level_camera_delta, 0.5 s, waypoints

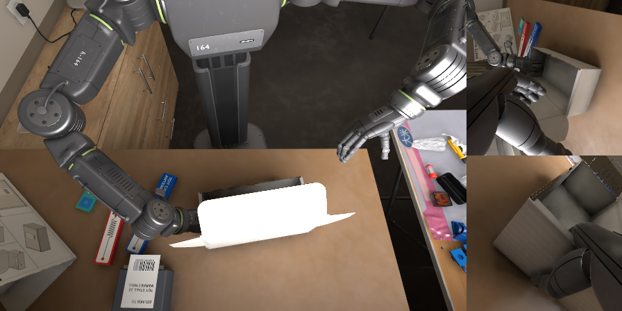R -105 711 154, 0 100 0, 97 0 22, 5, tips 12 31 104, 18 49 105, 3 48 105, -10 48 102, -24 47 91. L 272 494 250, 7 84 -54, 99 -14 -9, 75, tips 12 4 104, 18 -83 106, 3 -83 106, -11 -83 103, -23 -83 88. Base. Camera 1560, -3 89 46, 100 3 0

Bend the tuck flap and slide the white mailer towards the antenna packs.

R502488499500499500509t499493500i500506500m499506500r500507500l500506500 L500500500500500500500t500500500i500500500m500500500r500500500l500500500 B500500500
